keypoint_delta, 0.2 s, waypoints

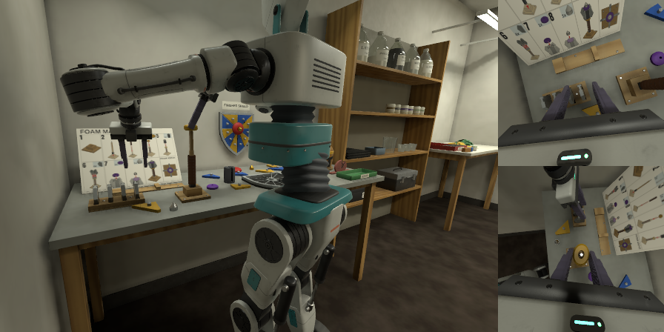R -228 41 931, -42 90 -11, -27 -1 96, 39. L -429 190 867, -14 92 36, 93 0 36, 56. Base. Camera 1100, 1 21 98, 100 -3 0

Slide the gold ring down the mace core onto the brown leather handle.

R500506500499501505501501497 L500500500
